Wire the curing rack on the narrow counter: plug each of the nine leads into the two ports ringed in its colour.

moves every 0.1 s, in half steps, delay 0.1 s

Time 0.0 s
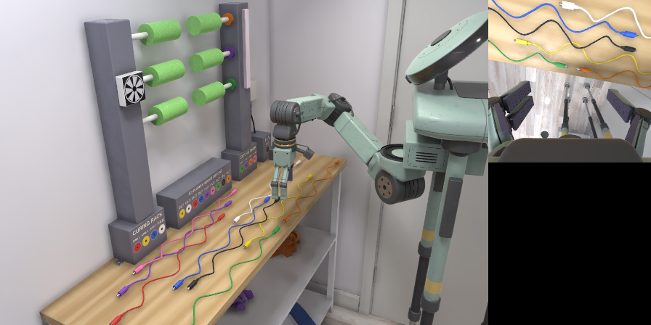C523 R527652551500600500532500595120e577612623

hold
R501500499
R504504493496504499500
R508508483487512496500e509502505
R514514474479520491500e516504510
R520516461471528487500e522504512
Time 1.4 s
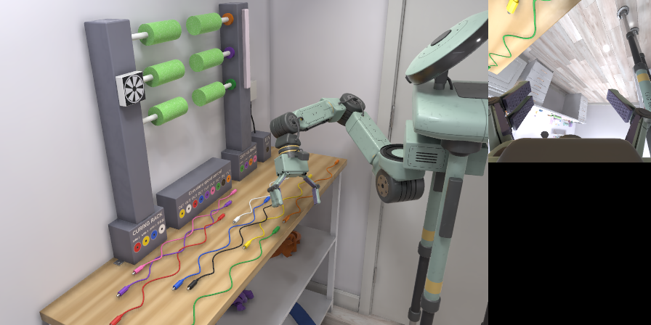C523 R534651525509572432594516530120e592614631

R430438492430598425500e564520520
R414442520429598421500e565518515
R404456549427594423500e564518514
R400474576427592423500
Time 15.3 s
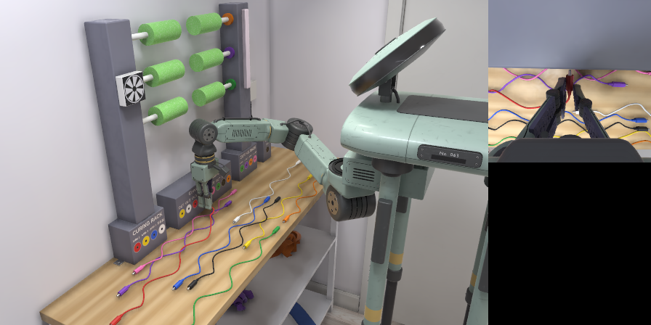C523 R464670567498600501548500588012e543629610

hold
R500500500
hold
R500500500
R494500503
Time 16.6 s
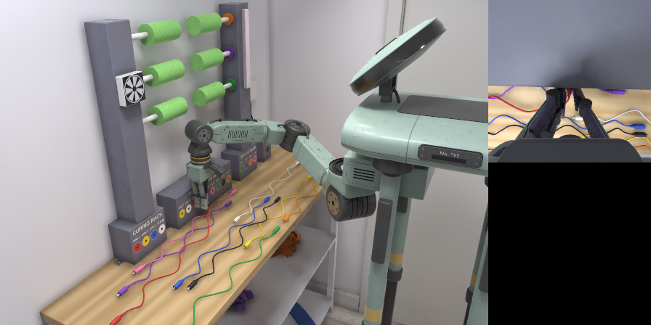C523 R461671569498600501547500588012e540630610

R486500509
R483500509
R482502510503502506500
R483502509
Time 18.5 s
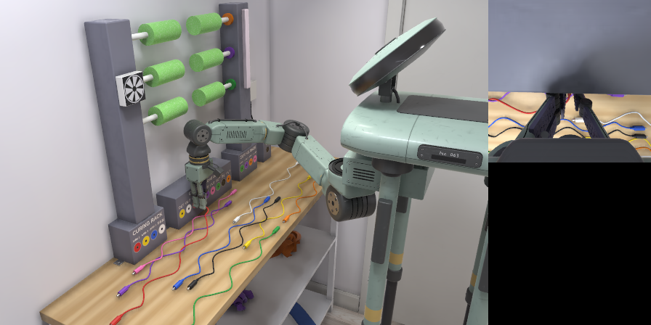C523 R460671570498600502547500588014e540630609

hold
R504496498
R515482493499500499500e516472498
R528470485499504499500e528450496
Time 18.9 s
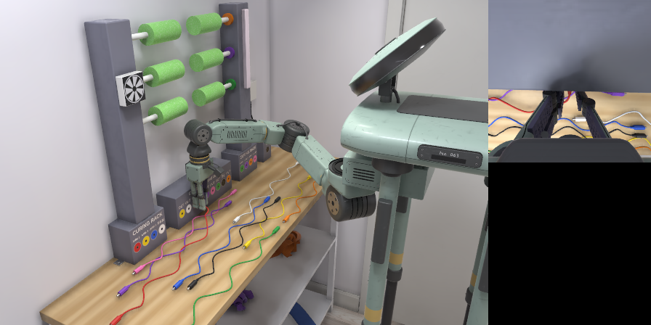C523 R461670569498600502547500588020e540630609

R538460484500516500500e531450496
R538460486500526500500e531464499
R528474499500536500500e527476501
R519490512499540499500e524484501
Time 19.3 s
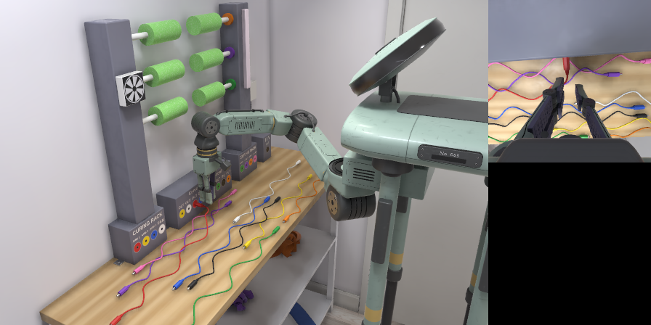C523 R468663567498600502558500581020e545621609

R512498520499542499500e523488502
R510502521499540499500e523490502
R510502521500540500500e521492504
R512504522500542500500e519504507
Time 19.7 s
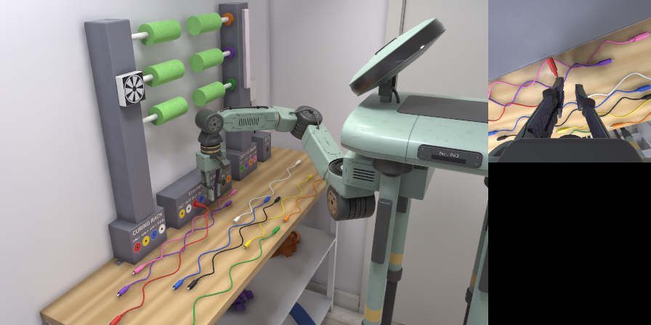C523 R470663570499600501579500561020e550618609

R510502524500542500500e516506507
R509504522500542500500
R510502521500542500500
R512502520500540500500
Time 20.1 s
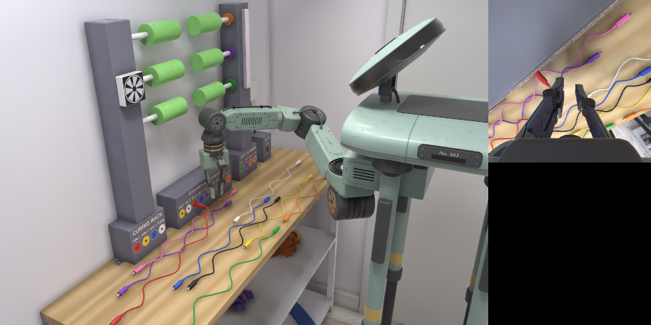C523 R472663575499600502594500535020e554619610

R512502522500540500500
R509504522500540500500
R510504524500542500500e521486498
R510502521500542500500e523484497
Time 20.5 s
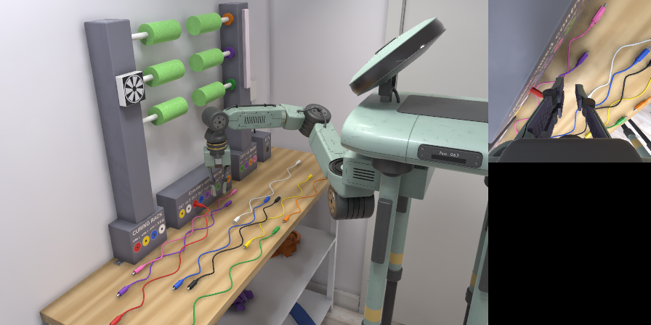C523 R475664580500600502600500507020e558617611

R512502522500542500500e520486497
R510502521500542500500e518490498
R510502521500540500500e518490498
R510504521500540500500e518498501
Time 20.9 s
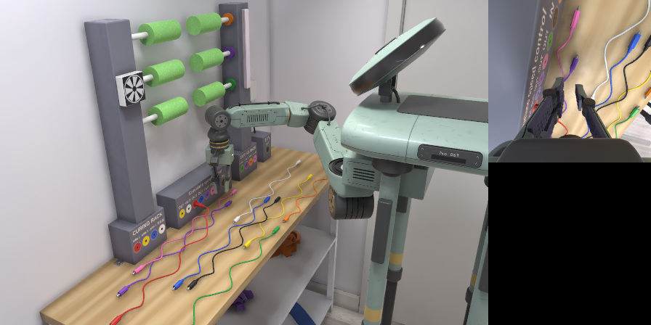C523 R477664584500600502597500477020e562615610

R509512520500542500500e513508504
R508522518500540500500
R506532511500530500500
R504534507500520500500
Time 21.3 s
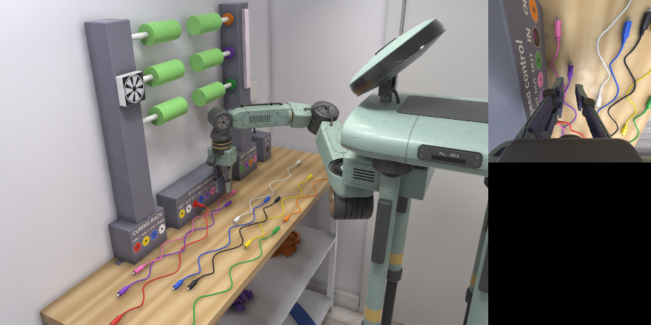C523 R479667588501600502587500451020e565615610

R501528501
R499516501
R500506500500500500500
hold
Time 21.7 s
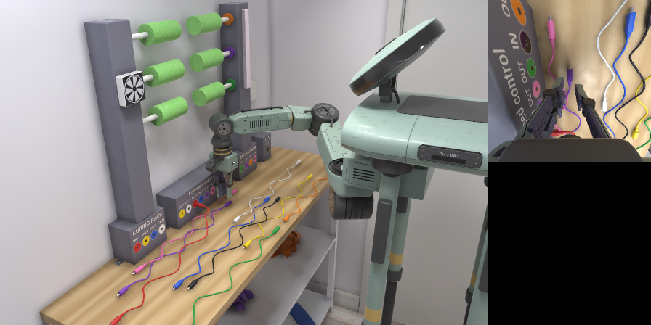C523 R479672588501600502584500445020e565617611

hold
R501514501
R501528501500498500500
R501538501
R500538500
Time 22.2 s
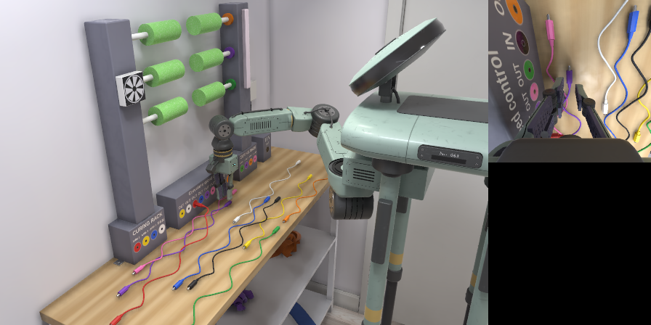C523 R479675589501600501584500446020e566619612

R500530500
R500520500
R500512500
Re501494499
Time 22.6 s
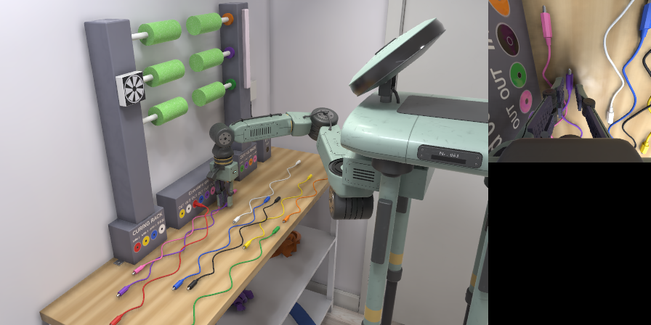C523 R479681589501600502584500446020e565622613

hold
hold
hold
R500502500500500500480
hold
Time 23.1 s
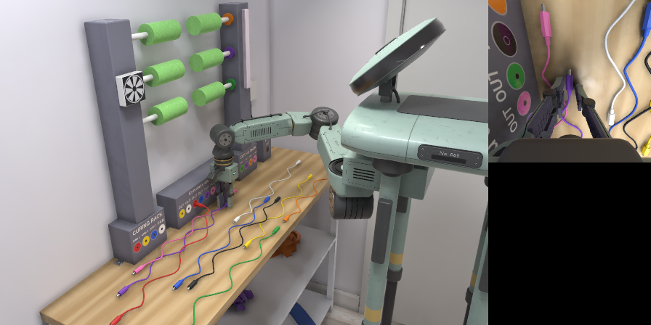C523 R479682589501600501584500446020e566621613

hold
hold
hold
hold
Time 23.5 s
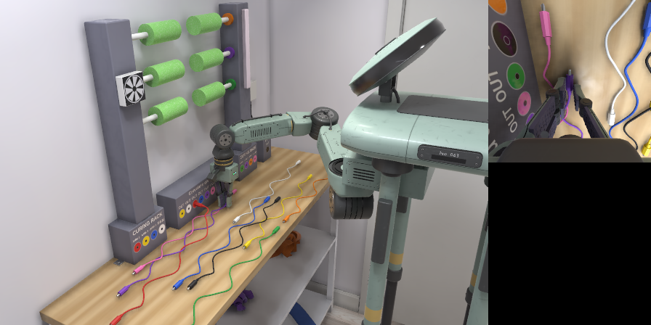C523 R479682589500600502584501446012e566621613

hold
hold
hold
hold
R500478500
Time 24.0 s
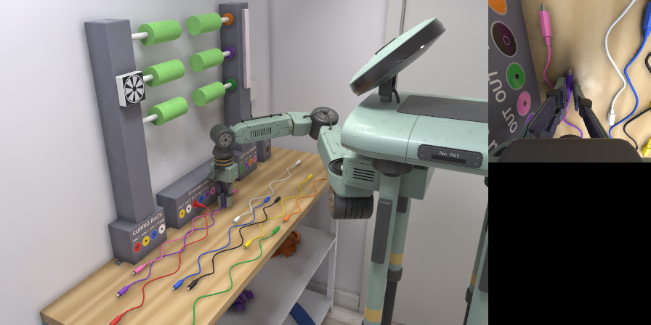C523 R479682589500600502584500446012e566621613

R500454500500496500500
R500424500500488500500
R500414497500476500500
R498424496500466500500
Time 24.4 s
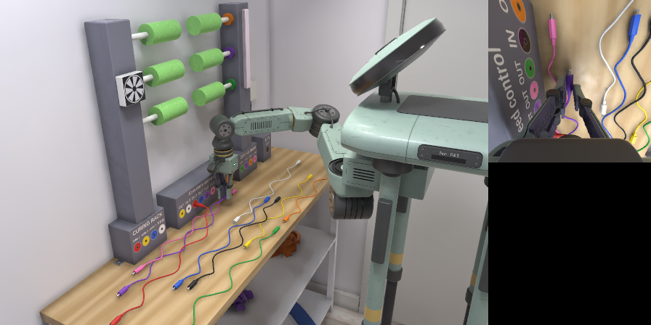C523 R479671589500600501587501451012e566618612

R498452493501460499500e491488495
R500478492501460499500e493498499
R500494492500460500500e493506502
R500500492500460500500
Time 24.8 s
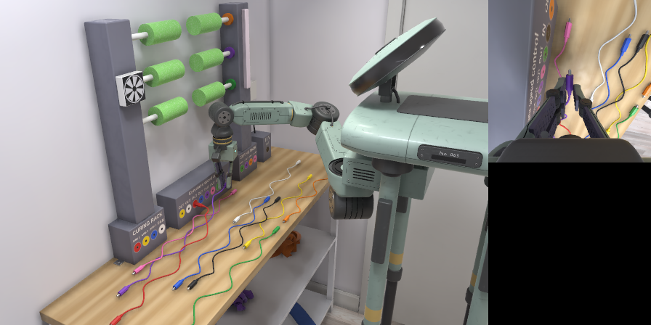C523 R479662587500600502597500476012e565616611

R500502492500458500500
R500500492500458500500
R500500492500460500500
R500500492500460500500
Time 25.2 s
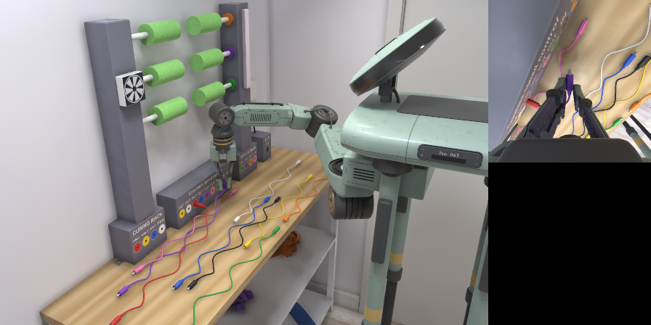C523 R479662585499600502600501506012e564619612

R500502492500460500500e494510503
R500500492500460500500
R500498492500460500500
R500500492500458500500
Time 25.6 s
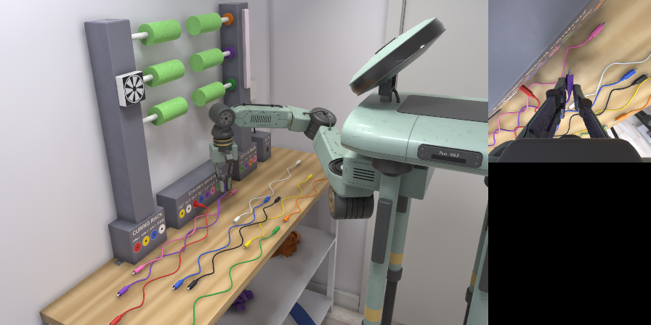C523 R479662584499600502594501534012e563621613

R500500492501458499500
R501500493501460499500
R500500492500460500500e503490497
R500500492500460500500e508478494
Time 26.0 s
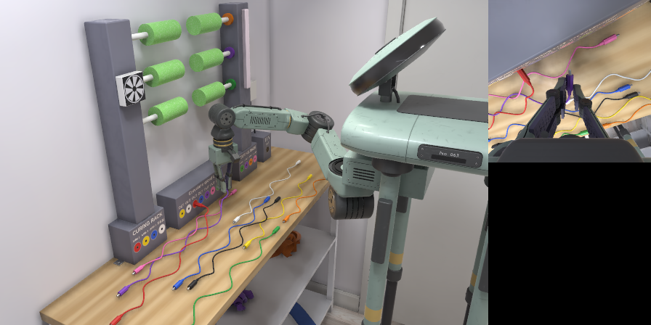C523 R479662582499600502581500559012e561625613

R500500492500458500500
R493510496500458500500e493508502
R484522502500460500500
R476532510500468500500
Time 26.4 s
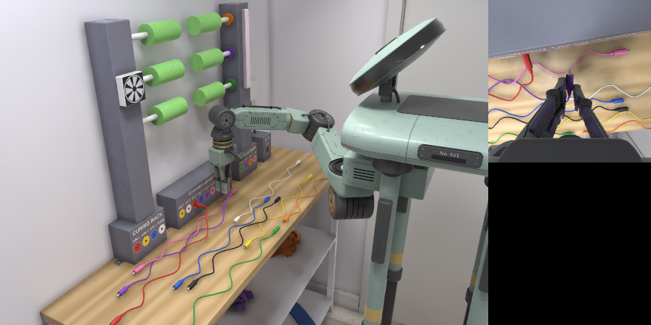C523 R478664581498600501560500580012e561623613

R473536513500478500500
R478532512
R485520507500496500500
R492508503
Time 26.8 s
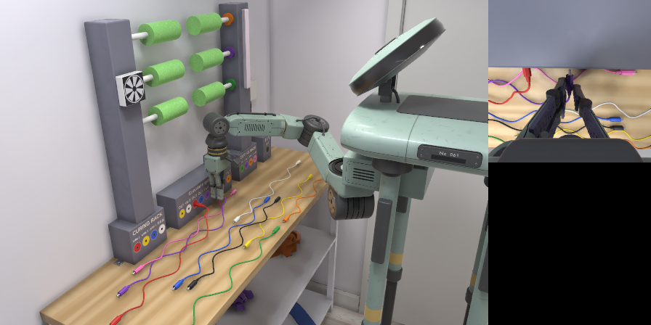C523 R473670583498600501548500587012e557628614

hold
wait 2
R499500501
R496500504
R492502506500498500500
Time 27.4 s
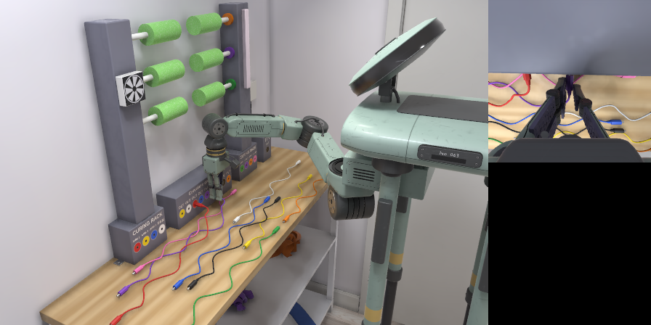C523 R473671583498600501548500588012e557629614

R490502507
R492500506501500501500
R492500506
R492500503
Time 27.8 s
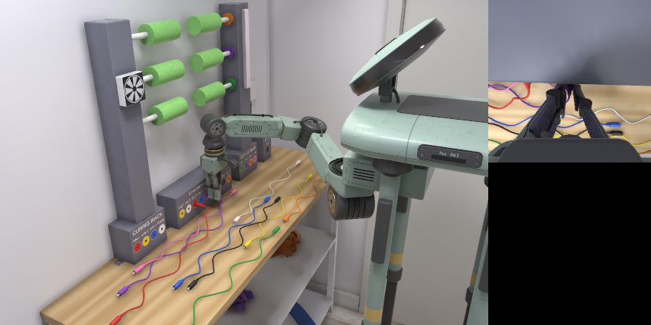C523 R471671585498600501547500588012e555629614

R490500504500500503500
R489500506
R489500509502500504500
R486500509
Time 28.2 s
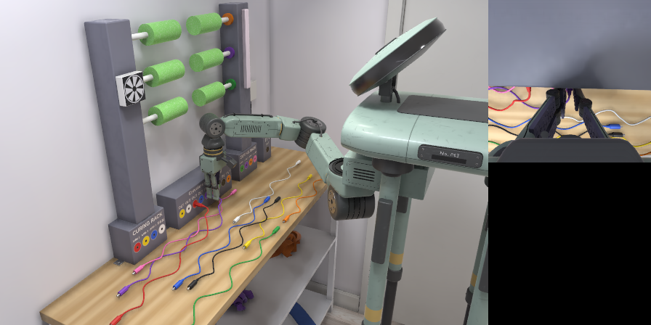C523 R470671585498600501547500588012e555629614

R485500510
R486500509e497492497
hold
hold
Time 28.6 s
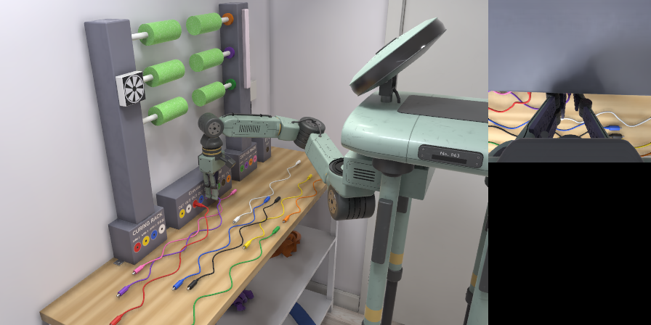C523 R469671586498600501547500588012e554629613

R492500506
R497500503
R501500501501500501500
R504500498
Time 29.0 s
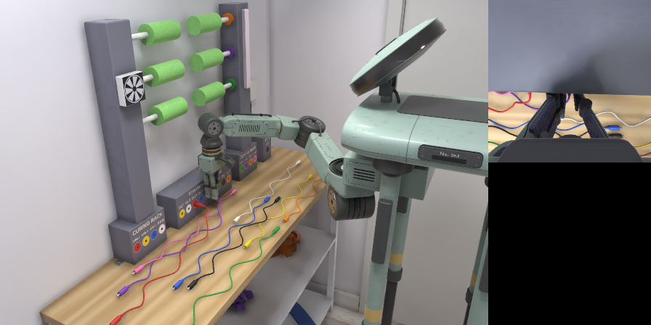C523 R469671586497600501547500588012e554629613

hold
R504500498499502499500
hold
hold
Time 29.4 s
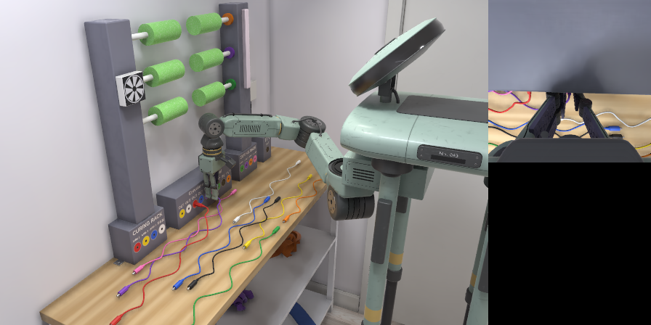C523 R469671586497600501547500588012e555629614

R500500500500500500500
hold
hold
hold
R501500499500500500510
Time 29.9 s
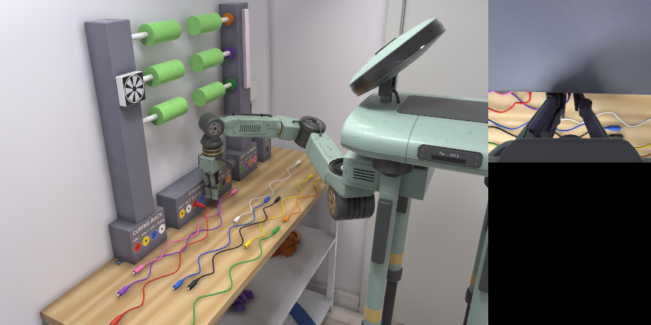C523 R469671586497600501548501588012e554629613

R501500499500500500508
R500500500
hold
R504496498
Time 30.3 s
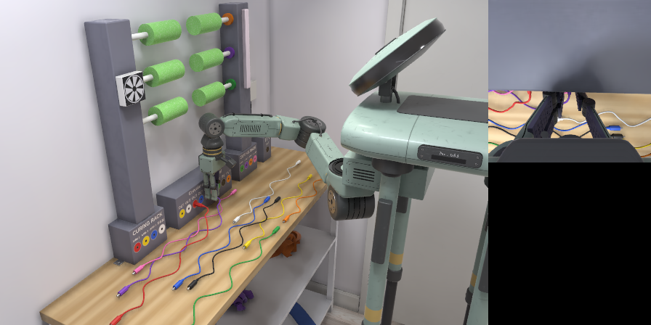C523 R469671586497600501548501588020e555629614

R517482491500500497500
R529468484500496497500
R538460481500486500500
R538462478500474500500e532464495
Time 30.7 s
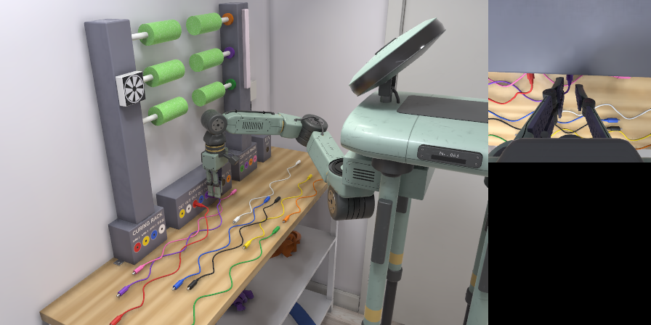C523 R473667583498600501546500589020e556627613

R531474479500466500500e530460492
R519490483501462499500e515480495
R514500486499460499500e506506503
R512504487499460499500
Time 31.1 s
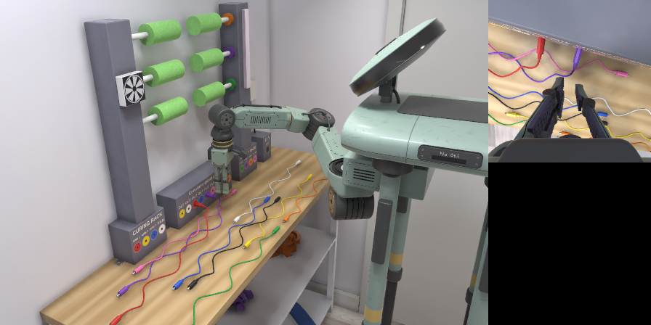C523 R479662579497600501523500597020e561622613

R512502487500462500500
R514502486500460500500e503508503
R512502487500460500500e514486497
R514504486500460500500e514486497
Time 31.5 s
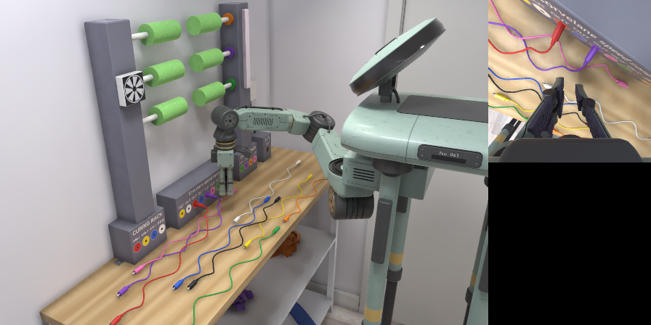C523 R481663577497600500495500600020e562625614

R514504486501460499500e506498500
R512502487500460500500e502512504
R512504487500460500500e499516504
R512502487500460500500e503510503
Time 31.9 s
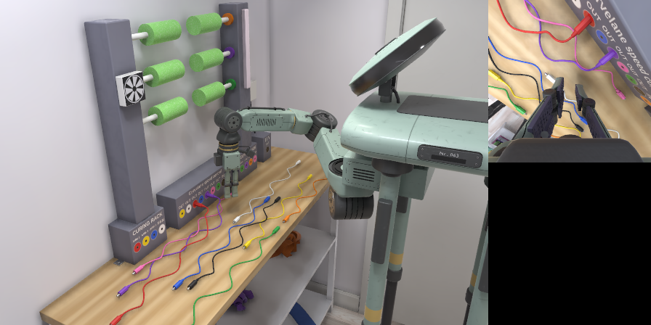C523 R484663574497600499467500595020e564624613

R514502486500460500500e510486496
R514502486499460499500e510484496
R514502488499460499500e506498500
R512504487500460500500
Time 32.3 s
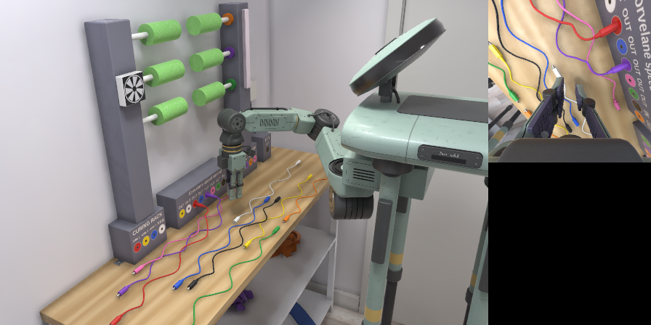C523 R487664571498600499442500581020e565623613

R512504487500462500500
R512506484500460500500e504496498
R511512488501460499500e508488497
R510520490501462499500e506498500
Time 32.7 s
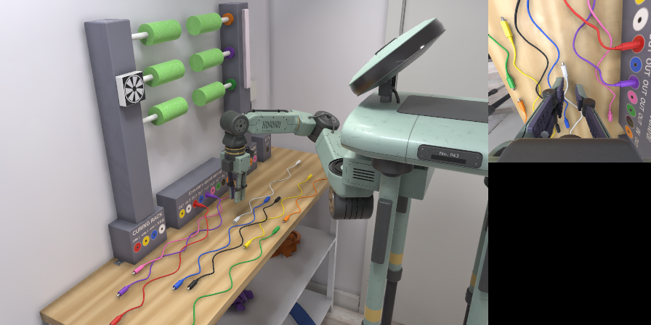C523 R489665568498600498421500562020e566625614

R507530493500472500500e503518506
R503534494500480500500e502522507
R501526499
R501516499
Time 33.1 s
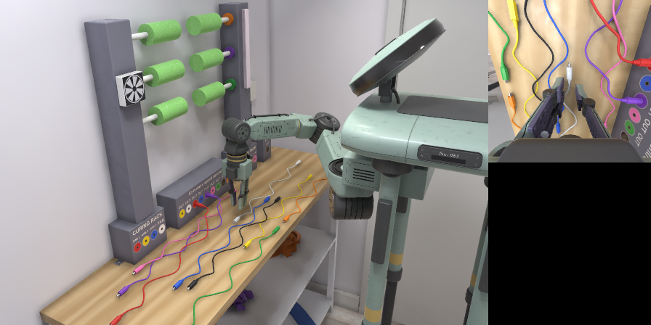C523 R490671567499600499411500546020e566626614

R500508500
hold
hold
R497516497
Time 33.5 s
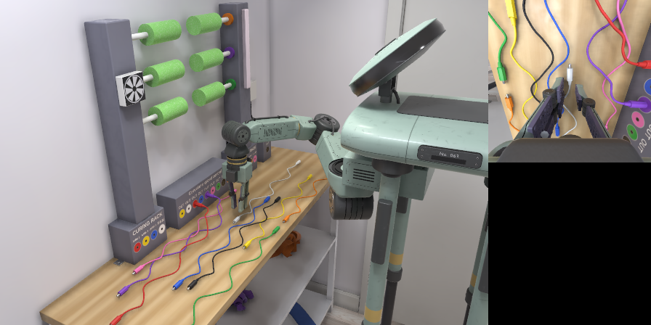C523 R490672567499600499411500546020e566628615

R496532496
R497542494
R499538499
R501530499
